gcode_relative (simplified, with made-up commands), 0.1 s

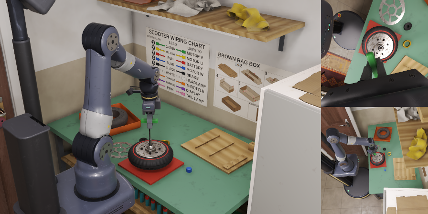R 398 80 228, 1 0 -100, 74 67 1, 15. Base. Camera -595 -1011 1060, 62 64 -45, 72 -70 -1

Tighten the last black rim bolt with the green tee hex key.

G91 G1 X-1.0 Y-1.3 Z-4.7 A-0.2 B0.0 C11.2 S0.0
